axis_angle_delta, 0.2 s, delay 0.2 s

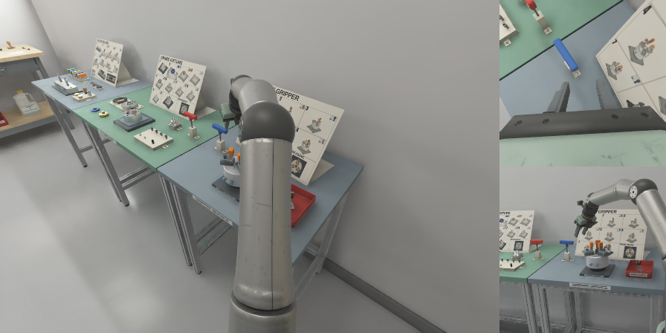R 582 -512 169, 49 -27 -83, -48 -88 0, 45. Camera -11 84 607, 51 -60 -61, -76 -65 0

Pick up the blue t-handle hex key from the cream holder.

position: 4.1 -0.9 -1.8; rotation: -0.16 -0.56 0.81 30.6
